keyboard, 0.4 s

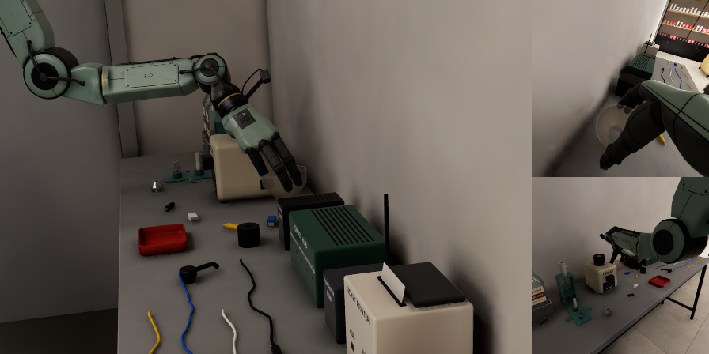R 10 444 1567, 39 91 10, 25 0 -97, 96, tips 19 -9 149, 31 106 150, 8 107 150, -14 52 68. Camera 528, -2 27 96, 100 6 0

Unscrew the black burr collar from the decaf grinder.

> a2 r34 w5 k1 z19 thumb 0 -2 -1 index 0 12 0 middle 0 13 0 ring 0 -2 9
